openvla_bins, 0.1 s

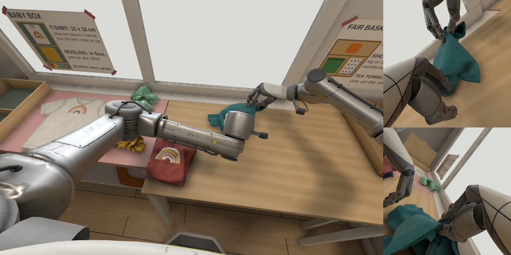R 269 -104 758, -42 39 82, -80 -59 -13, 0, tips 17 40 135, 25 55 136, 10 58 137, -11 52 132. L 173 28 717, 1 59 81, -18 79 -58, 32, tips 15 -27 134, 25 -75 136, 6 -75 135, -11 -75 131. Base. Head 9 52. Camera 1484, 0 -62 -79

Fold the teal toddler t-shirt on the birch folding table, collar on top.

128 128 128 128 128 128 0 128 128 128 128 128 128 128 128 128 128 128 128 128 128 128 128 128 128 78 128 128 128 128 128 128 128 128 128 128 128 128 128 128 128 128 128
